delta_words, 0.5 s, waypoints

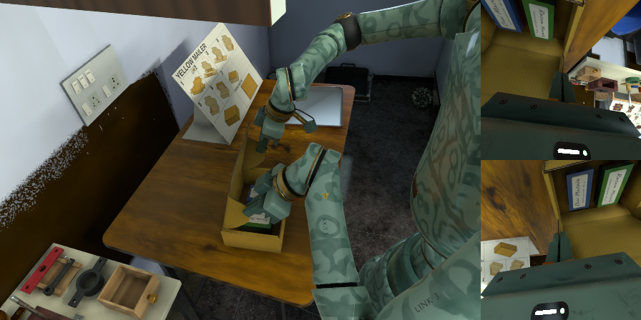R -17 566 623, -39 92 9, -19 1 -98, 2. L -53 570 423, -66 73 16, -25 -2 -97, 2. Base. Camera 730, -9 70 71, 99 13 0

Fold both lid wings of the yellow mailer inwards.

R right 24 down 26 near 12 tipaway 2 cw 4 tipleft 17 close 2 L right 25 down 28 away 1 tipaway 6 ccw 5 tipleft 16 close 2 B500500500
